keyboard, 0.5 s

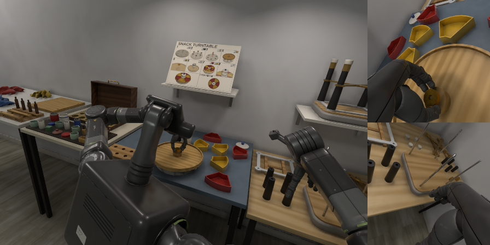R 416 399 497, 0 100 0, 91 0 41, 96, tips 15 -12 123, 21 106 124, 4 106 125, -13 107 122, -28 104 102. L 11 506 900, 0 100 0, -85 0 -53, 32, tips 15 -23 124, 24 -69 125, 6 -70 125, -10 -39 62, -21 -38 56. Base. Camera 594, 3 37 93, 100 -8 0

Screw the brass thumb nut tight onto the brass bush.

L> a1 r1 w1 q56 x1 ring 0 0 2 little 0 0 1
